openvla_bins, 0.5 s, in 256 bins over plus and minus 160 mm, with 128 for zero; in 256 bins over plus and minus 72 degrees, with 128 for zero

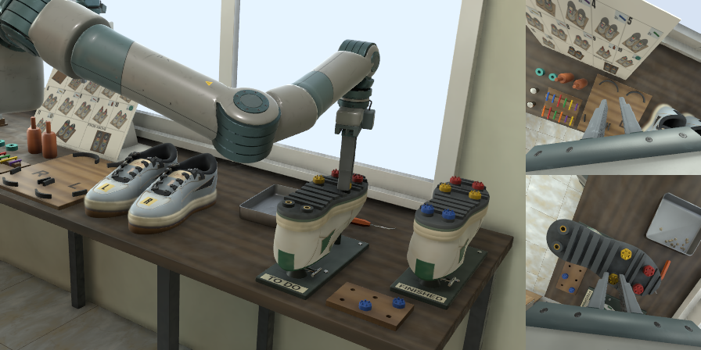R 173 14 1332, -5 94 34, 27 -31 91, 23. L -499 -279 1832, -5 94 33, 100 6 -2, 28. Base. Camera 637, 6 -94 -33

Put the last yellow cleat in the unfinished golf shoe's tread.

130 128 129 123 227 163 0 128 128 128 128 128 128 56 128 128 128
